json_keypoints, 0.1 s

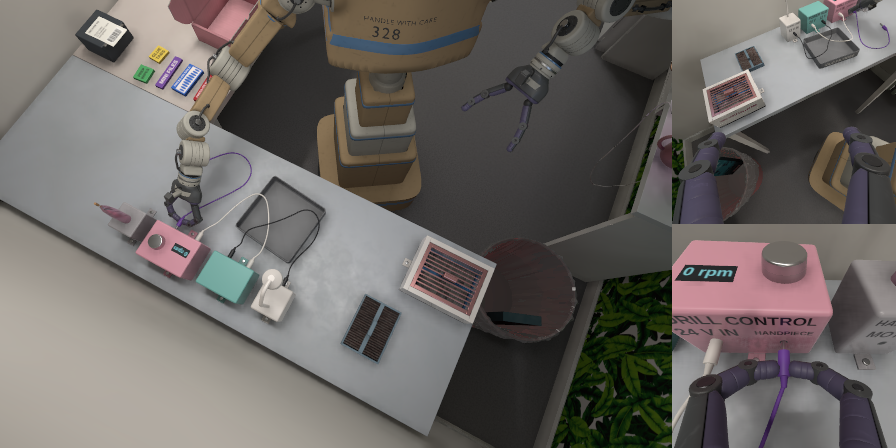R 467 -687 35, 59 -41 -69, -57 -82 0, 7, tips 0 -12 129, 0 12 131. L 371 155 310, 43 -53 -73, -83 -55 -9, 126, tips 0 75 146, 0 -74 147. Base. Camera 786 -270 1087, -25 4 -97, 9 100 2
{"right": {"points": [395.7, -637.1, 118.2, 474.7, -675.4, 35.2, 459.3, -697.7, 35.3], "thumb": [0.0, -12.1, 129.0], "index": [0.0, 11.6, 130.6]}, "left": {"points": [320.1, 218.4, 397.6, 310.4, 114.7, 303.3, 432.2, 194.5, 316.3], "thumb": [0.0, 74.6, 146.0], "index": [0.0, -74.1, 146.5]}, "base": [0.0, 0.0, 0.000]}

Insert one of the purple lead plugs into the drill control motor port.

{"right": {"points": [400.5, -639.9, 118.8, 477.6, -681.1, 36.0, 466.2, -697.5, 36.1], "thumb": [0.0, 2.7, 118.2], "index": [0.0, -11.6, 114.7]}, "left": {"points": [320.2, 218.6, 397.5, 310.5, 114.9, 303.2, 432.2, 194.7, 316.1]}}
